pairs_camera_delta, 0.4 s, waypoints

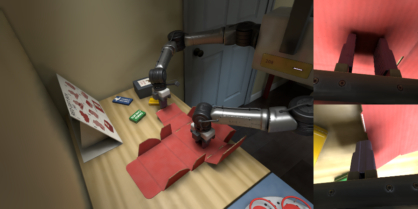R 38 2 1031, 19 84 51, 56 33 -76, 0. L 206 170 850, 14 76 64, 58 46 -67, 32. Base. Camera 694, -10 -78 -62

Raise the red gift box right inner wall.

R: position x=-1 y=+22 z=+30 rotation rx=-3.2 ry=+1.9 rz=-1.9 | L: position x=+6 y=+10 z=+8 rotation rx=+0.7 ry=+0.4 rz=-0.8 grip=+1 | base forward=+0 left=+0 turn_left=+0.0
